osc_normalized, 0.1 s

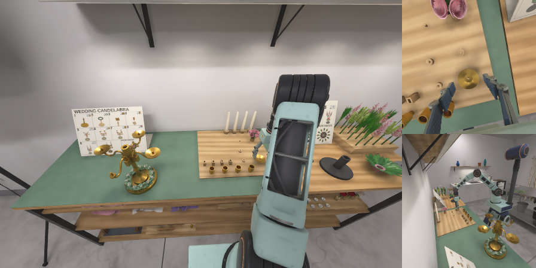R 522 -258 66, 1 0 -100, 0 -100 0, 80. Base. Camera 5 131 676, 76 -3 -64, -4 -100 0

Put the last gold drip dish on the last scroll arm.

[0.006, 0.000, -0.045, 0.000, 0.000, 0.000, -0.17, 0.000, 0.000, 0.000]
